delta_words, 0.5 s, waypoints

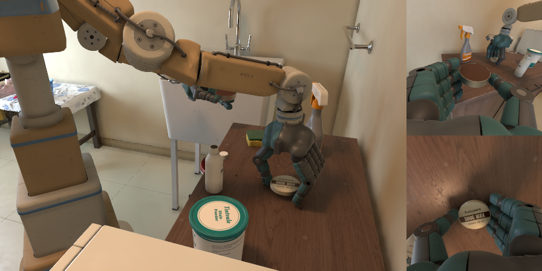R 211 492 658, 5 100 -4, 83 -7 -55, 69, tips 0 -49 180, 43 46 183, 14 46 183, -14 46 183, -43 46 183. L 61 395 1044, 70 17 -69, -68 -14 -72, 64, tips 0 47 179, 43 -43 183, 14 -43 183, -14 -43 183, -43 -43 183. Camera 523, -1 47 88, 100 1 0

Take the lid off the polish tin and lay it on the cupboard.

R down 2 away 1 tipaway 0 close 1t500500500i500501500m500501500r500501500l500501500 L right 0 close 15t500471493i500514497m500516497r500514497l500514497
